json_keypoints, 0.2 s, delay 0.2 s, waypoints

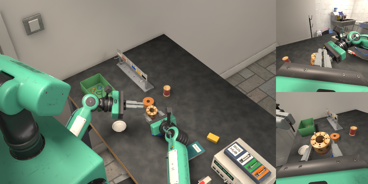R 619 102 129, 31 90 -31, 94 -33 0, 49. L 566 118 217, 70 -69 -16, -71 -68 -19, 4. Camera -70 -477 1210, 50 48 -72, 68 -74 -2
{"right": {"points": [581.9, -6.2, 166.3, 586.9, 112.9, 129.4, 651.9, 90.3, 129.3]}, "left": {"points": [481.5, 201.2, 236.5, 557.5, 110.1, 215.0, 574.3, 126.2, 219.4]}}

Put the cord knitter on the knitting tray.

{"right": {"points": [582.8, -6.4, 166.7, 591.6, 111.0, 129.3, 647.3, 92.1, 129.4]}, "left": {"points": [500.8, 177.6, 200.4, 580.6, 87.6, 206.9, 594.1, 102.1, 210.8]}}
